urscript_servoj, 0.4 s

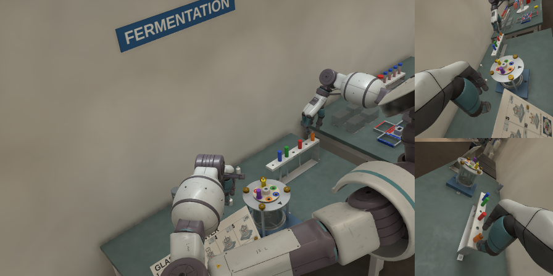R joints 69 47 -47 60 99 -84 -78, 768 -435 205, 1 0 -100, 17 99 0, 18, tips 22 31 153, 23 85 155, 8 54 93. L joints 82 71 -71 122 82 -56 2, 580 243 332, 0 1 -100, -67 74 1, 30, tips 22 -33 153, 34 -84 155, 9 -83 154. Torso joints 543. Base. Camera -386 929 1378, 70 -46 -55, -61 -78 -12
servoj([1.2068, 0.8284, -0.8290, 1.0408, 1.7285, -1.4587, -1.3658]) # right
rq_move(216) # right
set_thumb([0.022, 0.031, 0.153]) # right
set_index([0.023, 0.085, 0.155]) # right
set_middle([0.008, 0.054, 0.093]) # right
servoj([1.4239, 1.2417, -1.2425, 2.1270, 1.4307, -0.9750, 0.0386]) # left
rq_move(190) # left
set_thumb([0.022, -0.033, 0.153]) # left
set_index([0.034, -0.084, 0.155]) # left
set_middle([0.009, -0.083, 0.154]) # left
set_torso([0.543])
set_base([0.000, 0.000, 0.0000])

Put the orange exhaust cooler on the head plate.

servoj([1.1820, 0.8099, -0.8261, 1.0105, 1.7186, -1.4357, -1.3985]) # right
rq_move(231) # right
set_thumb([0.022, 0.036, 0.153]) # right
set_index([0.023, 0.081, 0.155]) # right
set_thumb([0.021, -0.033, 0.153]) # left
set_index([0.033, -0.084, 0.155]) # left
set_base([0.000, 0.000, -0.0001])
